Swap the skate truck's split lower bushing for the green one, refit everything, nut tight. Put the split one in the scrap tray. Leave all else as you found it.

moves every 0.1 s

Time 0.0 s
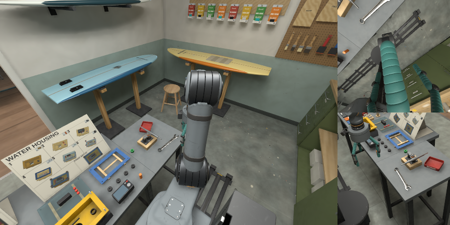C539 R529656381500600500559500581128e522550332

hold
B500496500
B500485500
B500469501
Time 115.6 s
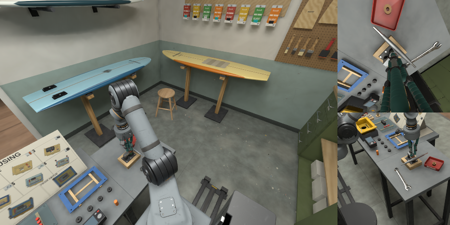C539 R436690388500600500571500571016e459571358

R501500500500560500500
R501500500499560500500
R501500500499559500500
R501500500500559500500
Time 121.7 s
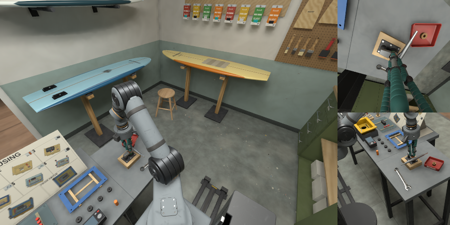C539 R436691388500600501453500588016e461572358

R501500500499551500500
R501500500500551500500
R501500500500551500500
R501500500500551500500
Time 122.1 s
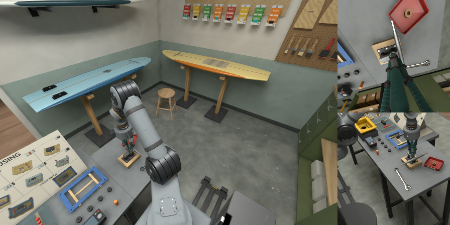C539 R436691388500600500527500596016e460571358

R501500500500551500500
R501500500500551500500
R501500500500551500500
R501500500500551500500
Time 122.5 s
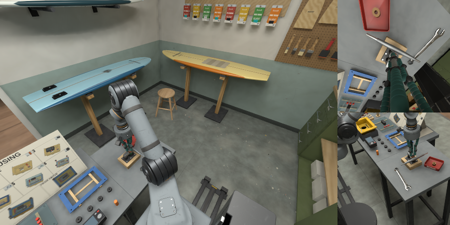C539 R436691388500600500586500551016e459571358

R501500500500551500500
R501500500500551500500
R501500500500551500500
R501500500500552500500
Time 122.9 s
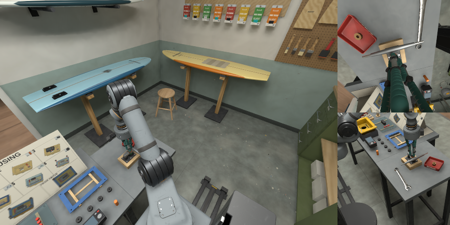C539 R436691388500600500597500476016e457570358

R501500500500551500500
R501500500500551500500
R501500500500551500500
R501500500500551500500
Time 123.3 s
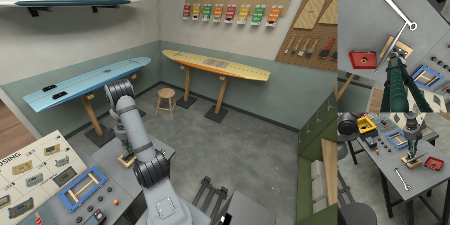C539 R436691388500600500553500415016e455570358

R501500500499551500500
R501500500499551500500
R501500500500548500500
R501500500500531499500
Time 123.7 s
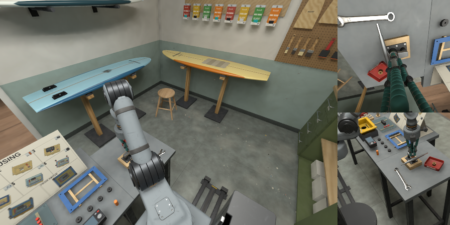C539 R436691388499600500483500401016e454570357

R501500500500513499500
hold
hold
R501500500500502500540
